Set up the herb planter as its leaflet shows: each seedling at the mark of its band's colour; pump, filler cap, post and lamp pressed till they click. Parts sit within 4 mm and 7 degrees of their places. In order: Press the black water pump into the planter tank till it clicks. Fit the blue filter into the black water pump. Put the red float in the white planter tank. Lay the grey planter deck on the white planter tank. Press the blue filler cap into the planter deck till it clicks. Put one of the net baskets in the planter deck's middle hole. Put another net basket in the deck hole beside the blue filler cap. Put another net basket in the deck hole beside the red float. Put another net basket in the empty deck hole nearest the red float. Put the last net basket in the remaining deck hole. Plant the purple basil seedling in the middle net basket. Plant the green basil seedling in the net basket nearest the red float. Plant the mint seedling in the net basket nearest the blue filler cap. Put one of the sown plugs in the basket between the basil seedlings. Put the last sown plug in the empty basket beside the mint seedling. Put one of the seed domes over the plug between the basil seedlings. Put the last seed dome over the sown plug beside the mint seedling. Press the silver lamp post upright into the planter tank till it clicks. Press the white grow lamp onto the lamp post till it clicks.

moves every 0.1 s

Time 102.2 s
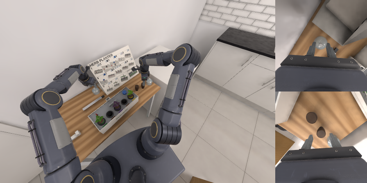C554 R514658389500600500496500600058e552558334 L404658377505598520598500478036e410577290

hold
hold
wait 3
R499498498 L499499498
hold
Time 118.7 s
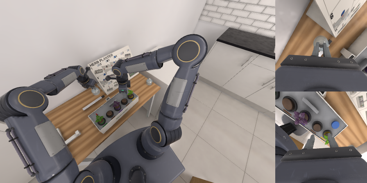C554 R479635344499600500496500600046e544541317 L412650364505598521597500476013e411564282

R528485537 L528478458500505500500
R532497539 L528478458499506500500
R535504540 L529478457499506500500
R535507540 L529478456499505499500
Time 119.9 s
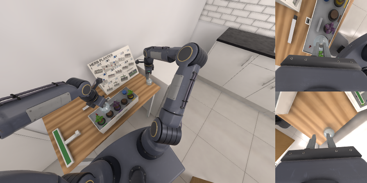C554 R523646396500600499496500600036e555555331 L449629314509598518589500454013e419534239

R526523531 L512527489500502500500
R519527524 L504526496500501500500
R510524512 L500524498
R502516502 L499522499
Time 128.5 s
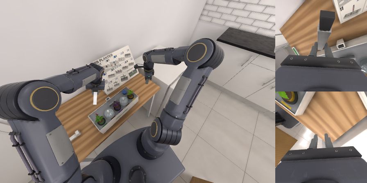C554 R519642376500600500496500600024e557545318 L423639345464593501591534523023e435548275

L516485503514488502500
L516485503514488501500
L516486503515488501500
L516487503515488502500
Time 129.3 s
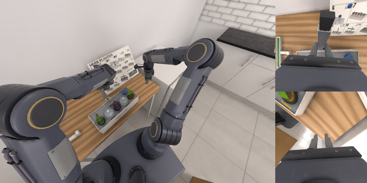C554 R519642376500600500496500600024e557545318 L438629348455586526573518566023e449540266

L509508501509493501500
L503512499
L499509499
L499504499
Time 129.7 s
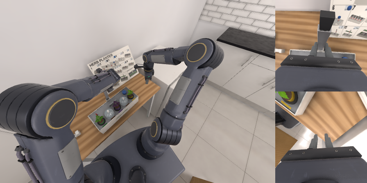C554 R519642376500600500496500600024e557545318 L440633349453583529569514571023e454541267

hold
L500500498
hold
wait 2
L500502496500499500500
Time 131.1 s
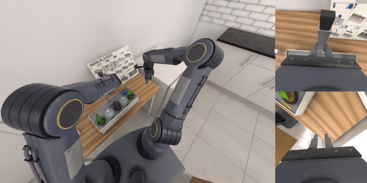C554 R519642376500600500496500600024e557545318 L441637348451580535568510573023e457542267

L502499492512500502500
L502500492512500502500
L502500492510500502500
L502501493506500501500
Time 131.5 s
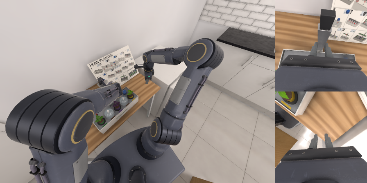C554 R519642376500600500496500600024e557545318 L441637345448572546568501574023e466540262

L501501495503500500500
L500500497501500500500
L500500497
hold
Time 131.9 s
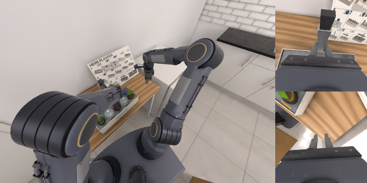C554 R519642376500600500496500600024e557545318 L441637344448570548568500574023e468541260

hold
hold
L500501497
L500503497
L500505497
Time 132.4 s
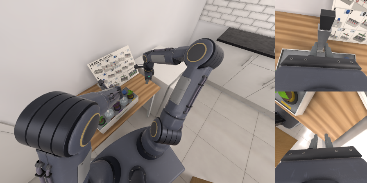C554 R519642376500600500496500600024e557545318 L441638344448570548568500574023e469541261

L500505497
L500505498
L500506498
L500505498
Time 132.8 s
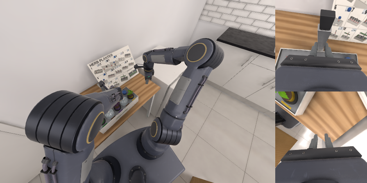C554 R519642376500600500496500600024e557545318 L441641344448570548568500574023e470542262

L500505498
L500505497
L500505497
L500506498
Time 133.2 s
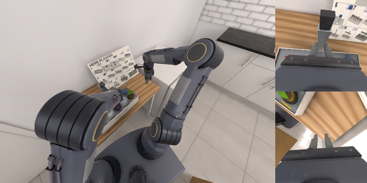C554 R519642376500600500496500600024e557545318 L441643344448570548568500574023e472543263

L501506498
L500507498
hold
hold
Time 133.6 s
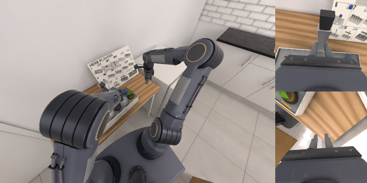C554 R519642376500600500496500600024e557545319 L441644344447570548568500574023e472544264

L500500498500500499500
hold
hold
hold
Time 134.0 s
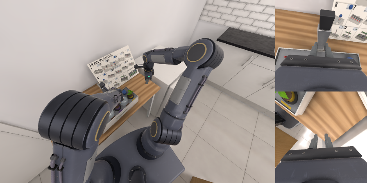C554 R519642376500600500496500600024e557545318 L441643344447570548568500574023e473544263

hold
hold
L500500498499500499517
hold
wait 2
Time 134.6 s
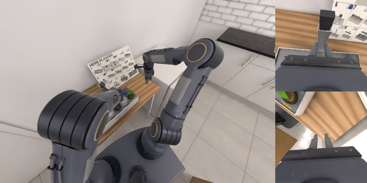C554 R519642376500600500496500600024e557545318 L441644344448570548568500574030e472544263

hold
hold
L503495496
L508488491
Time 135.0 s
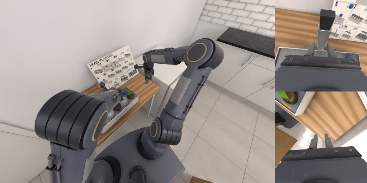C554 R519642376500600500496500600024e557545318 L442643343448571548568500574040e472543262

L509482487499503500500
L505477486496508500500
L498479483493512500500
L490488478492514500500
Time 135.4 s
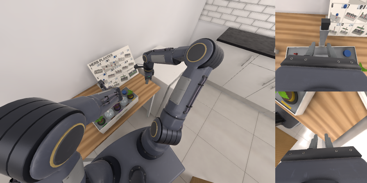C554 R519642376500600500496500600024e557545318 L444634337453574549575504566040e463536253

L487496474491515500500
L486501473491515500500
L484505474491516499500
L483507475491516499500
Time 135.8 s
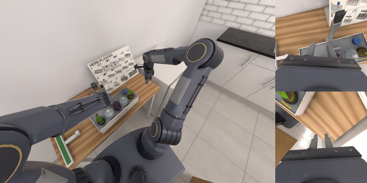C554 R519642376500600500496500600024e557545318 L438635326465581548589511545040e447531244

L482508476491515500509
L481509477491515500500
L480510480491515500500
L477511483491516500500
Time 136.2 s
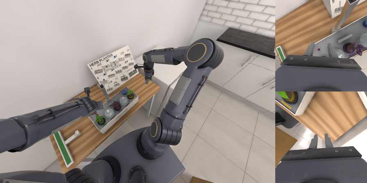C554 R519642376500600500496500600024e557545318 L430639317476587544596516521049e434531239

L475511485491516500500
L475510486491515500500
L475510486491515499500
L476511484491516499500
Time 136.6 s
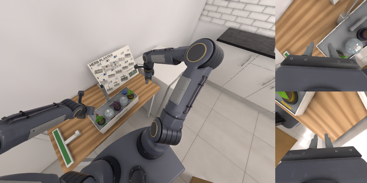C554 R519642376500600500496500600024e557545318 L419644311487593536599516496049e422533236

L477511481491516500500
L479510480491516500500
L480510477491516500500
L481511476491516500500
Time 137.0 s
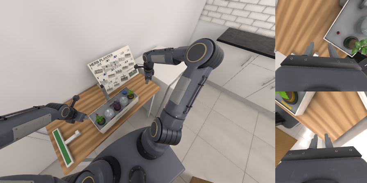C554 R519642376500600500496500600024e557545318 L409649303495597525595513470049e414535234

L482511475491516500500
L483511475491516500500
L483513474491516500500
L484514475491516500500
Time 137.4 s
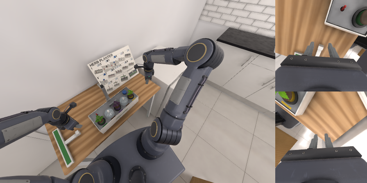C554 R519642376500600500496500600024e557545318 L402654292500599512584507447049e409537233

L487516477491515500500
L489519480492515500500
L492519487494511501500
L497517493497505501500
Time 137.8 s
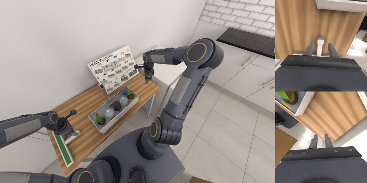C554 R519642376500600500496500600024e557545318 L397662284501600500571499430049e404541237

L500512498
L500507499
L500503499500500500500
hold
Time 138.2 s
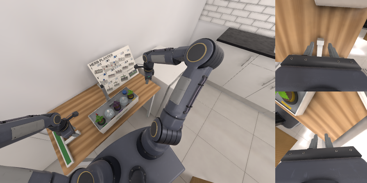C554 R519642376500600500496500600024e557545318 L397666283501600499571499429049e403542240

hold
hold
L500509501
L499519502501500501500
L499521501
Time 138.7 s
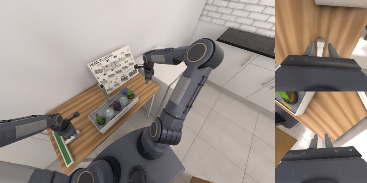C554 R519642376500600500496500600024e557545318 L396670284500600500571500429049e401544244

L500515500500500500467
L500509499500500500500
L500504499
hold
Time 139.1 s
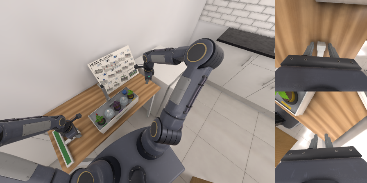C554 R519642376500600500496500600024e557545318 L396675284500600499571500429049e400547248

hold
hold
hold
hold
hold
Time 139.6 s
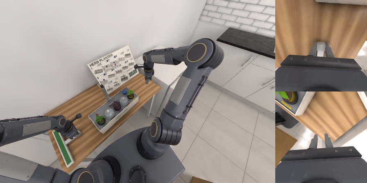C554 R519642376500600500496500600024e557545318 L396675284500600500571500429027e400547248

L500490499500499500500
L501480501500497500500
L506472506499492499500
L512467513497486499500
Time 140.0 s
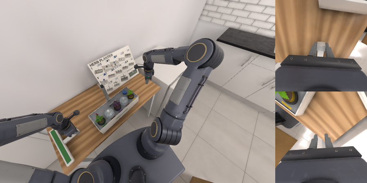C554 R519642376500600500496500600024e557545318 L398666286501600499577498436027e402543243

L515466518497484498500
L516468521497483498500
L517468522497483498500
L517469522497483498500
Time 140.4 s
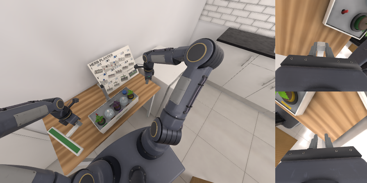C554 R519642376500600500496500600024e557545318 L405652296505600495591493458027e408540242

L517468522497483498500
L517469520497483498500
L517468520497483498500
L516467520497483498500
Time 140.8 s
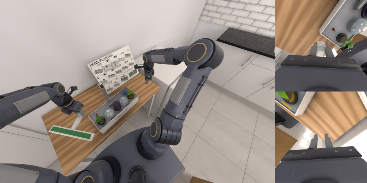C554 R519642376500600500496500600024e557545318 L412638305510599492598489484027e412538243

L516466520497483498500
L515466519497483498500
L515467518497483498500
L515466519497483498500
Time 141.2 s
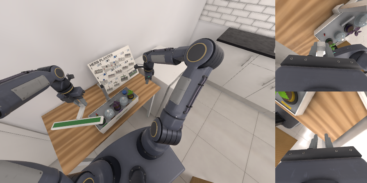C554 R519642376500600500496500600024e557545318 L419623314515598491598486512027e416537246

L515468520497483498500
L516469521498483498500
L517470522498483498500
L519471524497483498500
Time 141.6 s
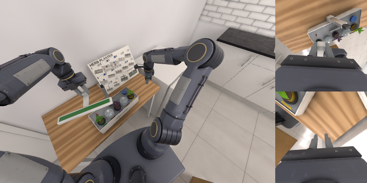C554 R519642376500600500496500600024e557545318 L427609324520598492591485538027e419538251

L520474526497483497500
L521478528497483497500
L522485530497483498500
L523492531498483498500
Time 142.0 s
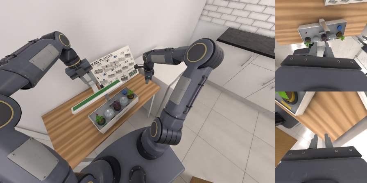C554 R519642376500600500496500600024e557545318 L436601338525597493578484561027e424541262

L519506525498484498500
L513517517498486498500
L506519509499492499500
L501516502500497499500
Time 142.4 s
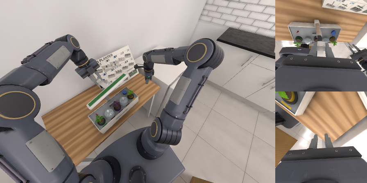C554 R519642376500600500496500600024e557545318 L441608345528596495566485573027e427545269

L499509498
L500504498
L500501498
hold
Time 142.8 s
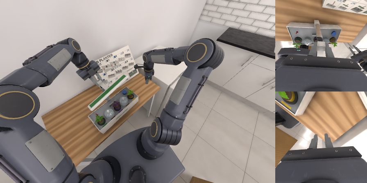C554 R519642376500600500496500600024e557545318 L441610345528596495566484574027e426545269

hold
hold
L498502498498500498500
L497505497496501496500
L498505497
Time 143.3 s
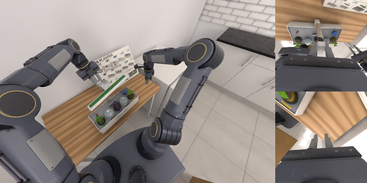C554 R519642376500600500496500600024e557545318 L440611344531595492566485574027e425546271

L499504498
L503501499
L505500499
L505499498501500504500
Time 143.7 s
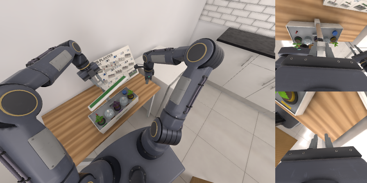C554 R519642376500600500496500600024e557545318 L441612344531595492566485574027e425547271

L504500498501500509500
L503500498502500513500
L503501498502500514500
L502502498502500513500
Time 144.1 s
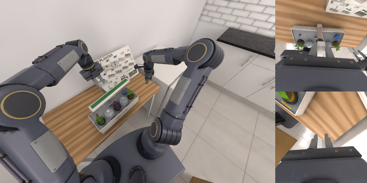C554 R519642376500600500496500600024e557545318 L442613344513599495568495573027e432544269

L501503498502500510500
L500503498
hold
L500502498499500500500
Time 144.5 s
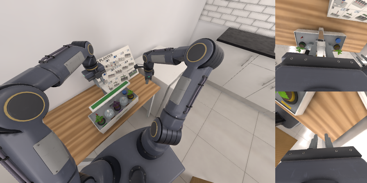C554 R519642376500600500496500600024e557545318 L441614344504600497568500573027e434543269

hold
hold
L501499498500500499500
L501501498
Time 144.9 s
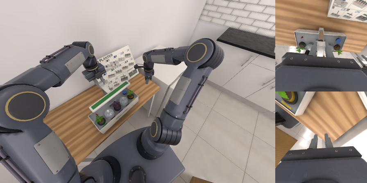C554 R519642376500600500496500600024e557545318 L441614344503600497568500573027e435543269

L500503498
L500505497
L500505497
L501505498
